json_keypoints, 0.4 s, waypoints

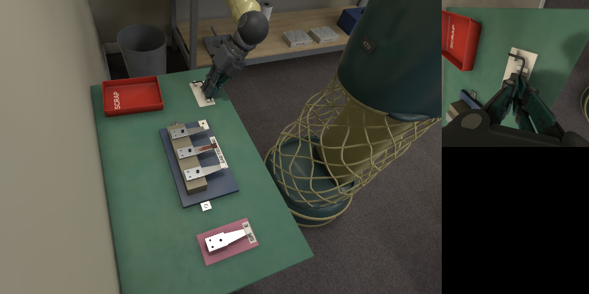R 675 -75 26, 50 3 -87, -87 -5 -50, 3. Camera 891 522 605, -26 -52 -81, -95 30 11
{"arm": {"points": [615.4, -77.9, 129.7, 685.2, -74.3, 31.5, 665.2, -75.5, 19.9]}}

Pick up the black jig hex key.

{"arm": {"points": [615.3, -77.9, 138.6, 683.3, -74.4, 39.3, 666.0, -75.5, 29.4]}}
